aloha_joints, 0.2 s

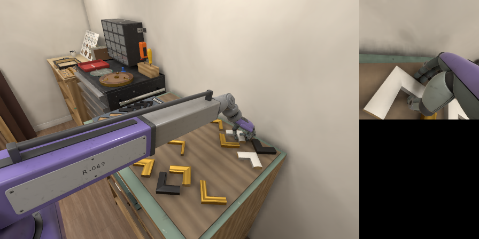R joints -6 82 285 -32 -59 60, 899 17 28, 1 -1 -100, 74 -67 2, 39, tips 15 21 122, 24 75 123, 6 75 123, -8 31 79, -18 32 71. Torso joints 693. Base. Camera 244 -320 590, 51 65 -57, 79 -61 1
[-0.108, 1.433, 0.285, -0.566, -1.035, 1.039, 0.42, 0.015, 0.021, 0.122, 0.024, 0.075, 0.123, 0.006, 0.075, 0.123, -0.008, 0.031, 0.079, -0.018, 0.032, 0.071, 0.693, 0.000, 0.000, 0.000]

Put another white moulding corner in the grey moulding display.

[-0.108, 1.433, 0.285, -0.566, -1.035, 1.038, 0.23, 0.017, 0.032, 0.122, 0.021, 0.069, 0.123, 0.004, 0.068, 0.124, -0.008, 0.031, 0.078, -0.018, 0.032, 0.071, 0.693, 0.000, 0.000, 0.000]
